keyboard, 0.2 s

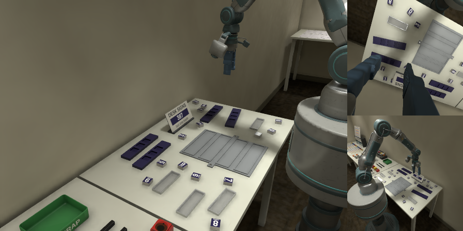R 246 391 1256, 0 100 -2, -44 -2 -90, 56. Base. Camera 678, 0 44 90, 100 1 0

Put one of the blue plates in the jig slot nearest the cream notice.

> a4 f3 w25 k1 q17
